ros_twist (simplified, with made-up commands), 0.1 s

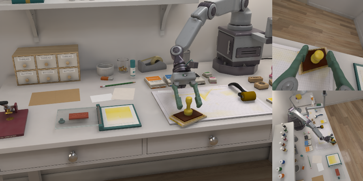R 439 496 66, 0 76 -65, 100 0 0, 55. Camera 785 1388 525, -16 -91 -40, -98 18 -1

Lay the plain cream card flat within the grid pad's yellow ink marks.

twist: {linear: {x: 0.000, y: -0.048, z: 0.122}, angular: {x: 0.00, y: 0.00, z: 0.00}}
gripper: {position: 0.055}
